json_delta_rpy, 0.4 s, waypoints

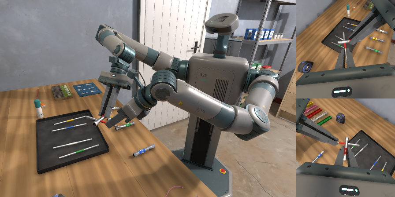R 616 -359 149, 62 0 -79, 0 -100 0, 14. L 651 -307 144, 0 -71 -70, -100 0 0, 7. Camera 1106 14 509, -84 -33 -43, -39 92 4

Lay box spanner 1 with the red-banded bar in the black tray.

{"right": {"position": {"x": -0.1, "y": 0.2, "z": 0.3}, "grip": 0.00}, "left": {"position": {"x": -0.5, "y": -10.4, "z": -0.3}, "rotation": {"roll": -0.1, "pitch": -0.1, "yaw": 0.2}, "grip": 0.00}}
